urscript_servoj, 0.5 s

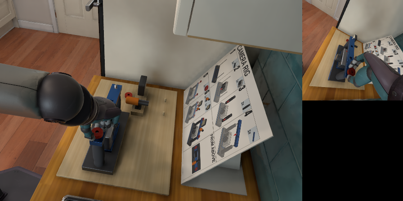R joints 46 66 66 91 -28 49 -69, 543 70 168, -1 -1 -100, 10 100 -1, 21, tips 15 28 124, 24 63 125, 7 65 125, -10 43 56, -22 42 51. Torso joints 864. Camera 753 -268 643, -17 72 -68, 94 33 10
servoj([0.7988, 1.1601, 1.1545, 1.5935, -0.4884, 0.8477, -1.2075])
rq_move(199)
set_thumb([0.015, 0.028, 0.124])
set_index([0.024, 0.063, 0.125])
set_middle([0.007, 0.065, 0.125])
set_ring([-0.010, 0.043, 0.056])
set_little([-0.022, 0.042, 0.051])
set_torso([0.864])

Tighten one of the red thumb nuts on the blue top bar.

servoj([0.5141, 0.6829, 0.6338, 1.9527, -0.3000, 0.0690, -0.3437])
rq_move(239)
set_thumb([0.016, 0.046, 0.119])
set_index([0.022, 0.054, 0.122])
set_middle([0.006, 0.054, 0.121])
set_ring([-0.011, 0.042, 0.056])
set_little([-0.021, 0.041, 0.052])
